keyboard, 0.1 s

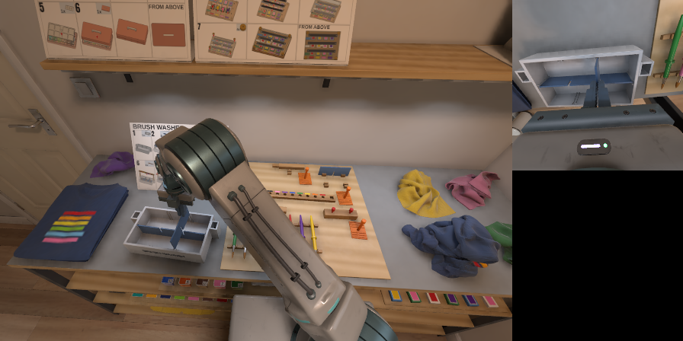R -261 667 440, -7 99 -8, 99 6 -15, 3. Base. Camera 801, 0 72 70, 100 0 0

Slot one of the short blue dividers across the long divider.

> f8 x3
